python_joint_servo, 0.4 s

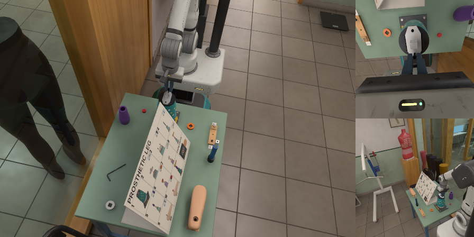R joints 3 -7 138 0 50 -2, 352 -18 214, 0 0 -100, -2 -100 0, 9. Torso joints 377. Base. Camera 1109 108 1105, -56 -5 -82, -19 98 6
arm.servo_j([0.059, -0.127, 2.402, -0.005, 0.867, -0.040])
arm.gripper.move(0.009)
torso.move(0.377)
base.move(0.000, 0.000, 0.000)

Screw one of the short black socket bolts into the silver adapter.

arm.servo_j([0.058, -0.108, 2.422, -0.006, 0.827, -0.038])
arm.gripper.move(0.000)
